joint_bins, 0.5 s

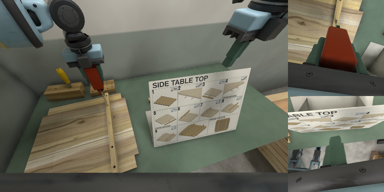R joints 143 48 -89 103 -68 106 -142, 463 -246 344, 1 0 -100, 34 -94 1, 0. L joints 142 37 -108 97 110 -86 71, 518 195 236, -1 0 -100, 27 -96 -1, 42. Torso joints 404. Base. Head 0 50. Camera 192 0 515, 64 0 -77, 0 -100 0

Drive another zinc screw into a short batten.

128 128 128 127 128 128 128 1 121 128 121 132 121 139 130 74 128 128 128 128 128 128
